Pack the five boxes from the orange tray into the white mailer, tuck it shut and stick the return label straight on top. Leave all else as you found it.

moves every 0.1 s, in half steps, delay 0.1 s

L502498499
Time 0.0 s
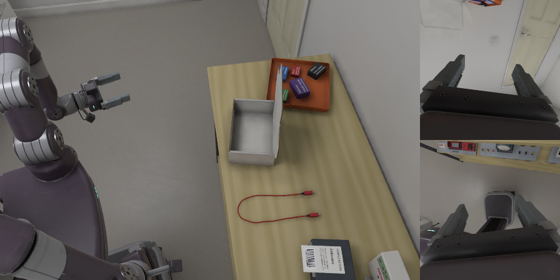C556 R453718306515591539543529415094e399615293 L411718455590507544456495590094e357646434

B500501498
R501500497 B498505494
L499500498 B496511488
R498498501 B495517481
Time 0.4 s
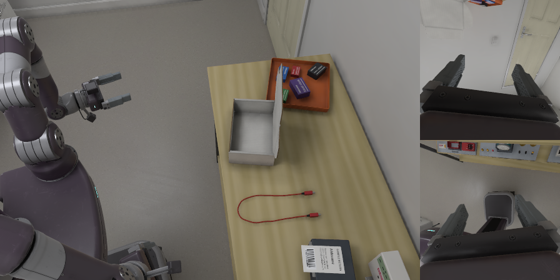C556 R452719305516591539542530414094e398615294 L412718455590507543458494590094e358646435

B494523474
B492528469
B491533463
B490538457
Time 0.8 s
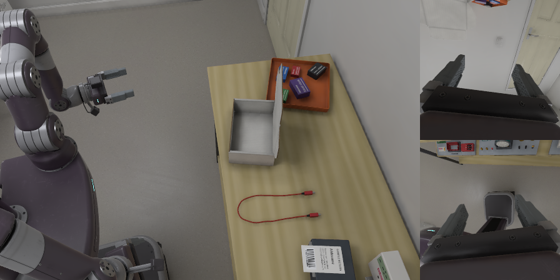C556 R443718308519591537535530411094e390615300 L415718461593507535465495594094e359646443

B488542452
B487547447
B487551442
B486555437
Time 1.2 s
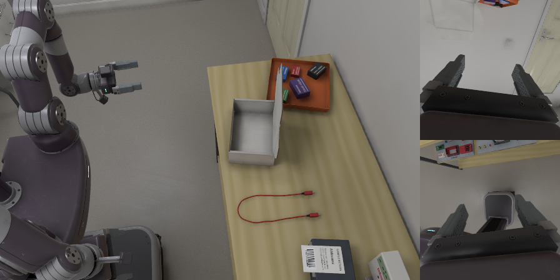C556 R428718314524591534521530407094e374615313 L423718469598507521480495598094e365646460

B485558434
B485563430
B484565427
B484566425
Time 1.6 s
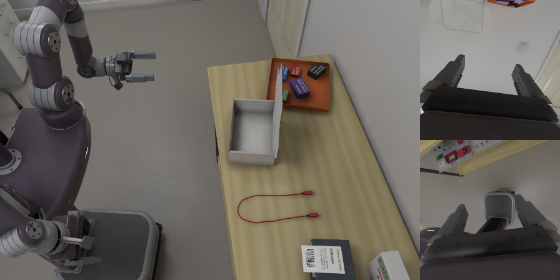C556 R409718326531591529501530405094e357615335 L436718479600507500500495600094e377646481

B484568424
B483570421
B483570421
B483571420
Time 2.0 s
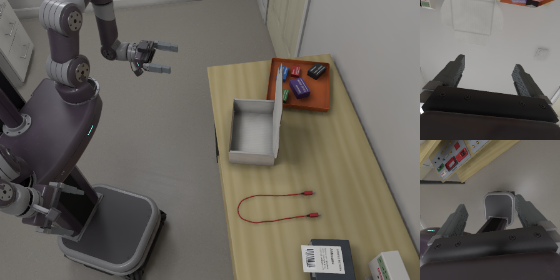C556 R390718344537591520479529407094e342615365 L453718486597507477524495597094e396646502

B483571420
B483571421
B483571420
B484568423
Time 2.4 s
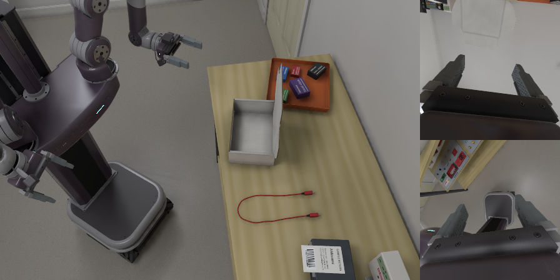C556 R377718367541591511457530415094e335615399 L472718490588507454546495588094e420646518

B484568424
B484564428
B484563429
B485559433
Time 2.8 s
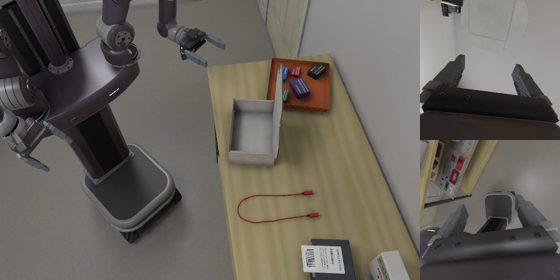C556 R369718393542591500437529429094e337615439 L492718488574507433567495574094e452646530

B486555437
B487552441
B488548446
B489544451
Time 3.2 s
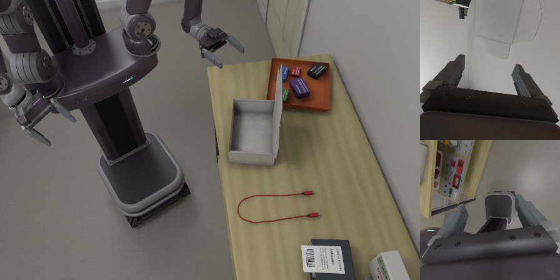C556 R367718413541591492425529441094e344615463 L505718484561507421580495560094e474646532

B489539456
B490534461
B492529466
B493524473
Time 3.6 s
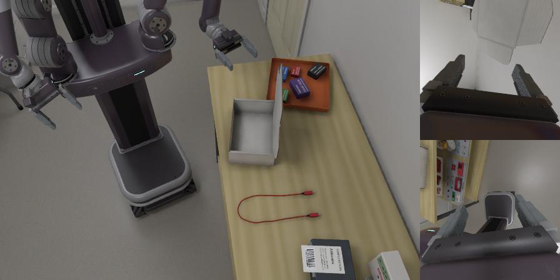C556 R368718425540591488419529450094e350615476 L513718480551507415586495551094e486646531

B495518480
B496513485
B498507491
hold
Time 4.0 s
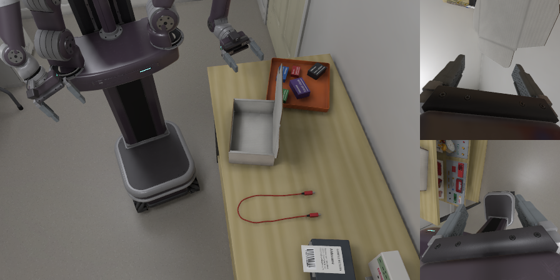C556 R369718431539591486416529455094e355615484 L517718477546507412589495546094e494646530

hold
hold
hold
hold
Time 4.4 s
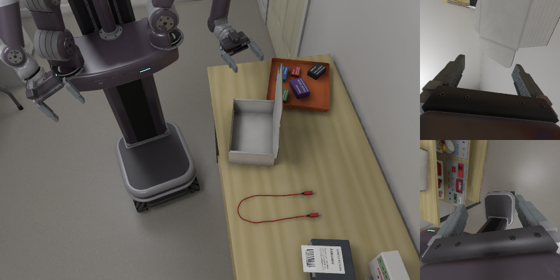C556 R369718431539591486416529455094e355615484 L517718477546507412589495546094e495646530

L502508499513490503497
L503516496526482507493
L502516495531480507500
L504518495532480506496
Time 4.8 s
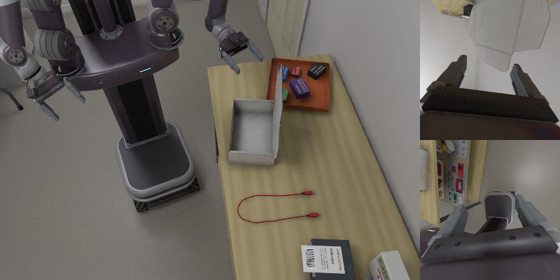C556 R369718431539591486416529455094e355615484 L518720477553519417585491552087e492643527

L504520495534482505500
L503520496534484505495e450466452
Re500502504 L503522496534484505500e434470451
L502522495534482505495e438474451
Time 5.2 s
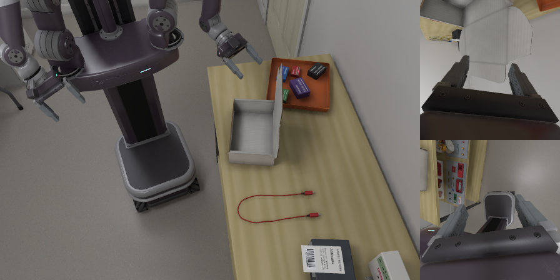C556 R369718431539591486416529455094e355615485 L519726476562541433578480559078e484634517

L502522495532480506500e455478451
L502524495530480509494
L502526495527478513500
L502528495523474515495
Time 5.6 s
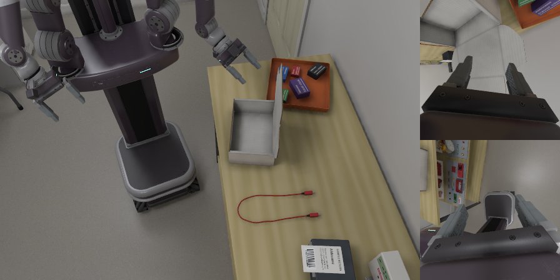C556 R369718431539591486416529455094e355615485 L519731475567558453571470564067e474630506

L500524496518470518500
L498524496512468519495
L498520496506466520500
L499520498501466520497
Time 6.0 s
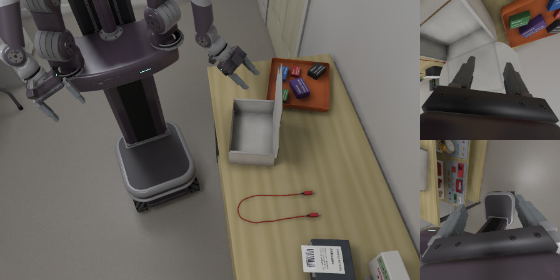C556 R369718431539591486416529455094e355615485 L519737474565572478557472577057e470628496

L499518498497468520500
L499516498494468519497
L496514497491468518500
L496514497491468518497
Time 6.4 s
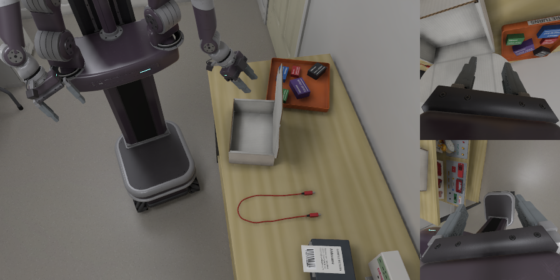C556 R369718431539591486416529455094e355615485 L519741474559580489542481588051e470628492

L498514496490470519500
L498512496487470518497
L496512497486470516500
L496510497486472516500
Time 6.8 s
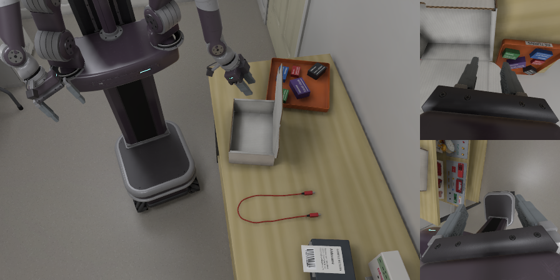C556 R369718431539591486416529455094e355615485 L519744472550586494522494597045e472629490

L499506498490482512500
hold
hold
L498498501
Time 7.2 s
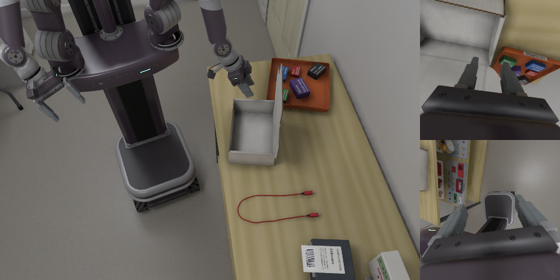C556 R369718431539591486416529455094e355615485 L518745472545589495512500599045e474629490

hold
hold
L498498501
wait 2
L497526506500500500497
L497554511500498500495
L497564508
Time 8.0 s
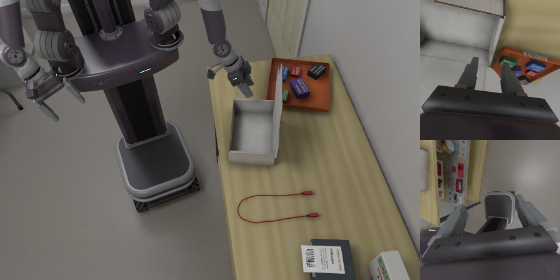C556 R369718431539591486416529455094e355615485 L518747473545589495512500599042e475631489

L500560504499500498495
L502556504
L504554503500500500495
L505554502
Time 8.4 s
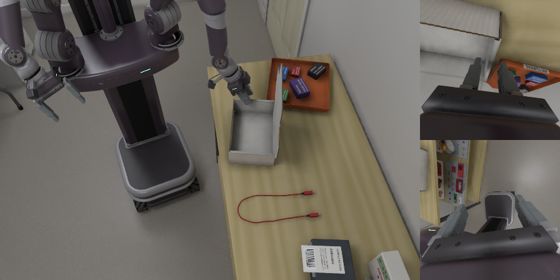C556 R369718431539591486416529455094e355615485 L518761474545589495511500599035e481642485

L507548501
L503528501
L500508500
hold
